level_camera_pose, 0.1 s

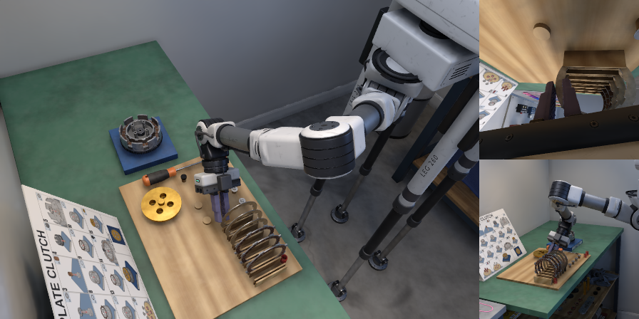R 12 851 486, 16 71 -68, 84 27 47, 12. Base. Camera 933, 5 78 62, 100 -7 0
R503713371516571432584527547012 B500500500

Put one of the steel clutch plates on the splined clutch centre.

R503711371516571432584527547000
